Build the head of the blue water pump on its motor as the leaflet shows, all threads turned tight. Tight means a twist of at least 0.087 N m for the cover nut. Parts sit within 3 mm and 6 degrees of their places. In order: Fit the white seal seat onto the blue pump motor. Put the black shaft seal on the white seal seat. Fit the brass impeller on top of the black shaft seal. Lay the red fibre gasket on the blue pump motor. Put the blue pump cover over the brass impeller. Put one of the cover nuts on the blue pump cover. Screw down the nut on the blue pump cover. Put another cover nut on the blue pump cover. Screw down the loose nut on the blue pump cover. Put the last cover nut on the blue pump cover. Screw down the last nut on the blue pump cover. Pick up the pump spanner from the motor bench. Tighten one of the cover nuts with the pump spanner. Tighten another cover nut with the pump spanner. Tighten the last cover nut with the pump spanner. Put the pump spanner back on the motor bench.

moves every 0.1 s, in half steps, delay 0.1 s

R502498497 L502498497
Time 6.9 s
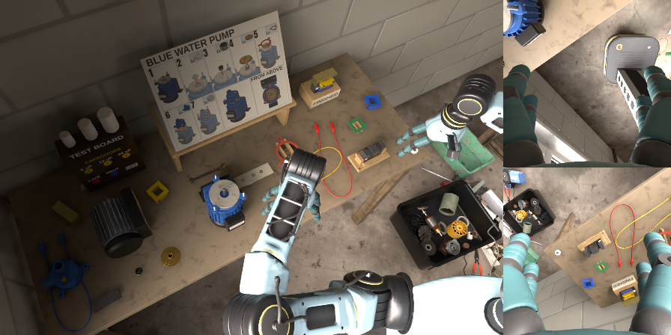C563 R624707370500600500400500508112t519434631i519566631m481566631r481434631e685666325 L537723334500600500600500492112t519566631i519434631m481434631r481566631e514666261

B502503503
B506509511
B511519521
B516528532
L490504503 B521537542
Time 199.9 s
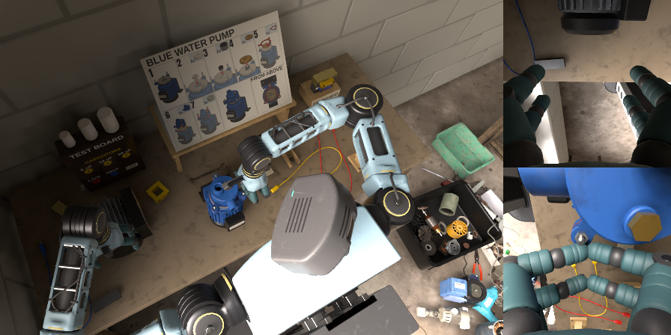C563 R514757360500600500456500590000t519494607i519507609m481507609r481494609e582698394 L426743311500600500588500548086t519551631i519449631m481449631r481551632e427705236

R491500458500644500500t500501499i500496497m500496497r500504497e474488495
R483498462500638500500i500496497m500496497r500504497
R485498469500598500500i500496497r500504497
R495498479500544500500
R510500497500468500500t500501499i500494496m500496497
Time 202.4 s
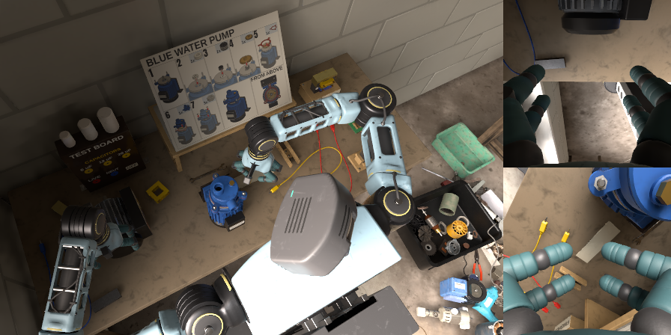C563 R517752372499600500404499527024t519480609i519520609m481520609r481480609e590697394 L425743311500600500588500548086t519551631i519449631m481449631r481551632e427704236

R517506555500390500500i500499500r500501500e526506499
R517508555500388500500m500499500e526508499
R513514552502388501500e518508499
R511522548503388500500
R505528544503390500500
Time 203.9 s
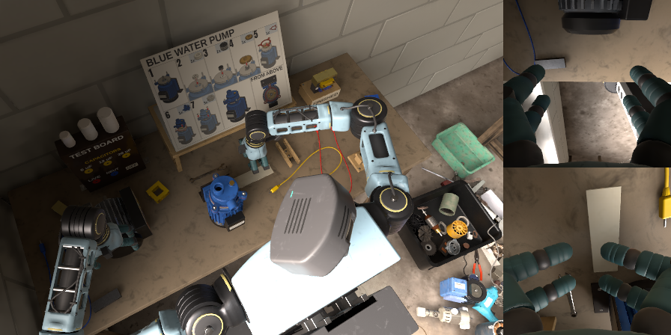C563 R515785399499600502542503409023t519480609i519519609m481519609r481481609e591711394 L425743311500600500588500548086t519551631i519449631m481449631r481551632e427705236

R441564526511492506500e436528490
R429538529510496507500
R427524525510500507500
R428512506
R434506488
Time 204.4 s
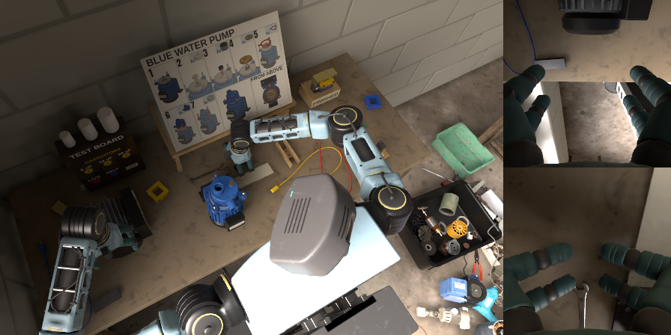C563 R501797404495600509548510413023t519480609i519519609m481519609r481481609e578718392 L425743311500600500588500548086t519551631i519449631m481449631r481551632e427705236

R439500475
R444498471
R447498471502500501500
R450498470
R454498471
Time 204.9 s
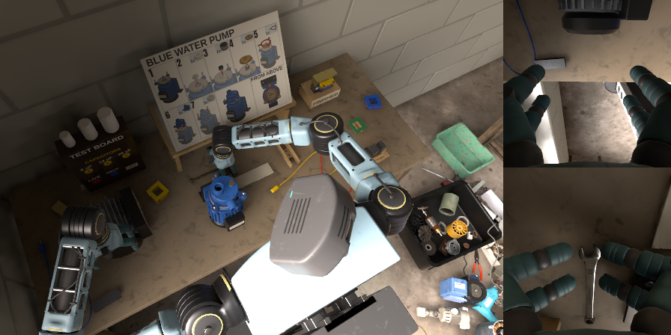C563 R488798399495599510547511413023t519480609i519519609m481519609r481481609e565720387 L425743311500600500588500548086t519551631i519449631m481449631r481551632e427705236

R461498476
R475498484
hold
hold
hold
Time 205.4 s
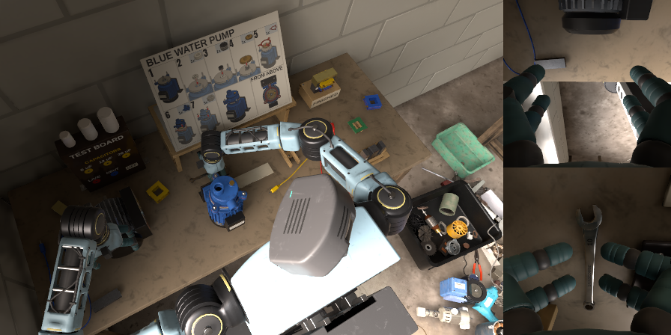C563 R481798395495599510547511413023t519480609i519519609m481519609r481481609e557721383 L425743311500600500588500548086t519551631i519449631m481449631r481551632e427705236

R504506498496500499500
R502510497492500497500
R502514494491498496500
R504514495491498496500
R502510497
hold
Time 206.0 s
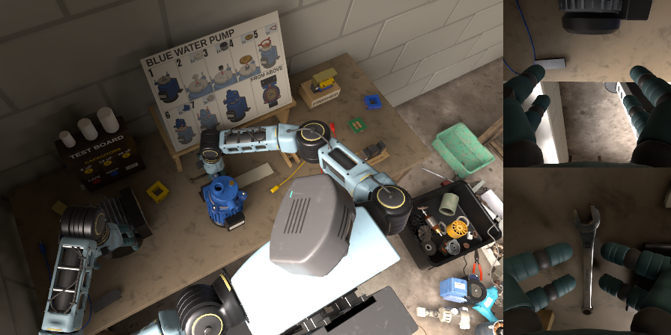C563 R481800395497600505548505412023t519480609i519519609m481519609r481481609e555723381 L425743311500600500588500548086t519551631i519449631m481449631r481551632e427705236

R503502500
Ri500501501m500501501
hold
Rt500505500i500496501m500496501r500505500
hold
Rt500505500i500496501m500496501r500505500
Rt500505500i500496500m500495500r500505500
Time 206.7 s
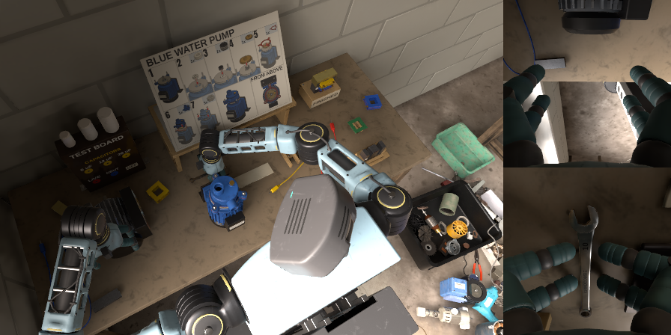C563 R481800394498600504548504413017t519484609i519516609m481516609r481484609e555723381 L425743311500600500588500548086t519551631i519449631m481449631r481551632e427705236

Rt500505500i500496500m500495500r500505500
Rt500505500i500496500m500495500r500505500
Rt500505500i500496501m500496501r500505500
Rt500499500i500501501m500496501r500499500
Rt500501498i500498498m500498498r500502498
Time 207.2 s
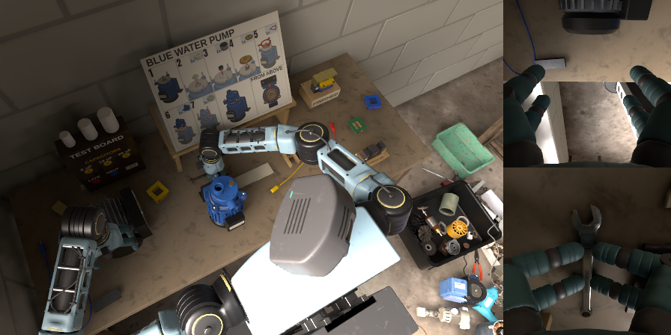C563 R481800395498600504548505412006t519490609i519512609m481510609r481490609e555723381 L425743311500600500588500548086t519551631i519449631m481449631r481551632e427705236

Rt500502498i500496497m500497497r500503497
Rr500504498
Rm500499499r500503499
R503500500
R504492501506500502500m500498499
R511482506509500504500i500496498r500504498
R529480514509500504500t500503499m500497498e535480526
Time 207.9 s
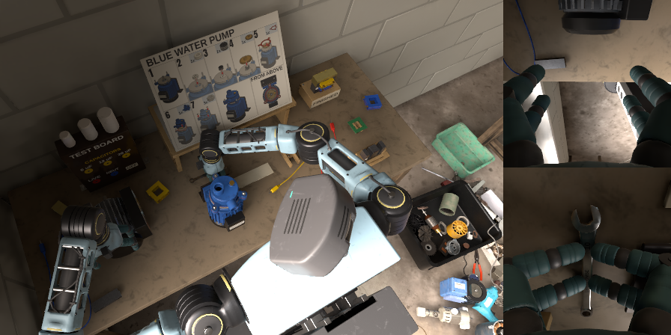C563 R481800395497600506548506413004t519490608i519511608m481509608r481491608e555723381 L425743311500600500588500548086t519551631i519449631m481449631r481551632e427705236

R548484523t500503498i500495497m500496497r500504497e547482530
R563490529503500502500t500504498m500495497r500505497e558482533
R569494531t500504497i500494496m500495496r500506496
R574492525498500499500i500493495m500494496
R579490514494500495500t500505496m500494495r500507495
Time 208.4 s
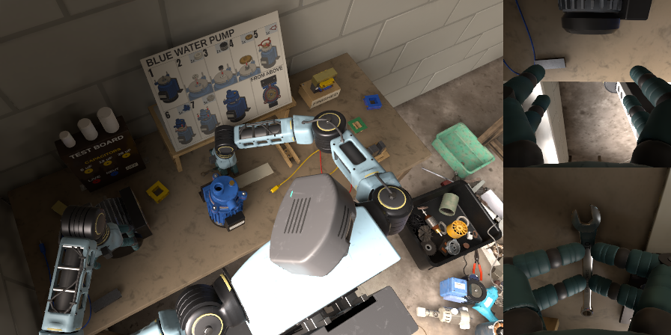C563 R492797400494599510548511413004t519491609i519511608m481509608r481491608e566719388 L425743311500600500588500548086t519551631i519449631m481449631r481551632e427705236

R583486502489500494500i500492494m500493495
R582484494488500493500
R573484489488500493500t500506495i500491493m500492494r500508494
R558488489489500494500
R536492492t500507495i500490492m500491493r500509493
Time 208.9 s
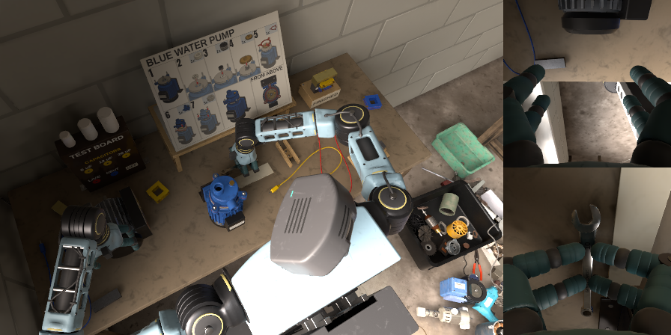C563 R509794400498600502548503412004t519491609i519511608m481509608r481491608e582717392 L425743311500600500588500548086t519551631i519449631m481449631r481551632e427705236

hold
Rt500507494i500488491m500490492r500510492
hold
hold
R501480498
R502456497
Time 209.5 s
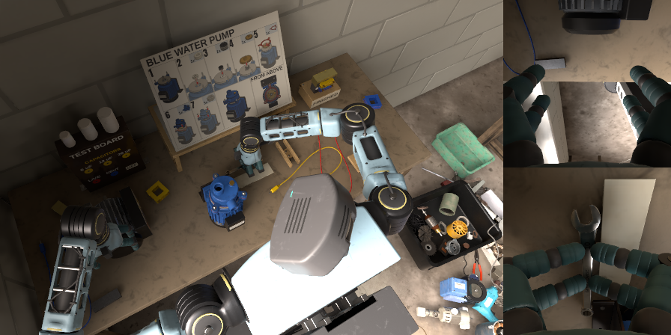C563 R512794400499600500548500412004t519490609i519511608m481509608r481491608e585716393 L425743311500600500588500548086t519551631i519449631m481449631r481551632e427705236

R502424494
R502400491e510456507
R500382490e510444507
R500372490
R501368488
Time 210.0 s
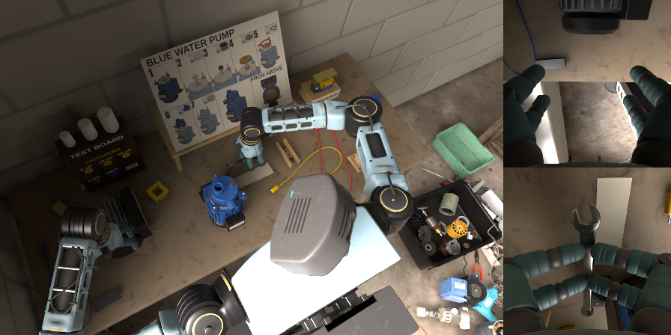C563 R512778398499600501548501412004t519490609i519511608m481509608r481491608e588709394 L425743311500600500588500548086t519551631i519449631m481449631r481551632e427705236

R501368488
R498372479
R491378466498496499500e485446496
R478398439498494499500
R464422414500490497500
